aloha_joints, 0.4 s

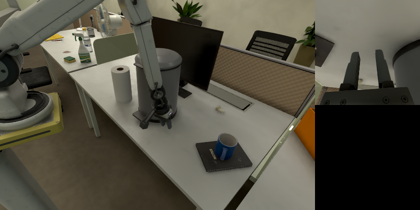R joints 1 55 112 12 -2 -39, 536 -11 103, 25 -1 -97, -40 91 -11, 24. Camera 256 -460 606, 37 71 -60, 89 -46 1
[0.022, 0.968, 1.956, 0.218, -0.033, -0.673, 0.35]

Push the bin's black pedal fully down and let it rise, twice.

[-0.186, 0.945, 2.101, 0.126, -0.238, -0.309, 0.09]
